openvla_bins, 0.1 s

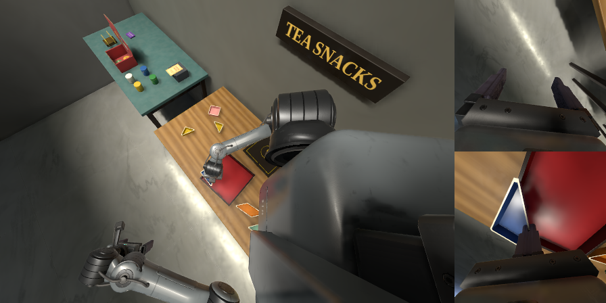R -83 147 869, -11 35 93, 99 13 7, 2. L -365 376 618, -6 30 95, 100 8 4, 94. Base. Head -83 69. Camera 1761, 0 -36 -93

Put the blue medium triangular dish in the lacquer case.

128 130 129 128 126 123 0 128 128 128 128 128 128 255 128 128 128 128 128
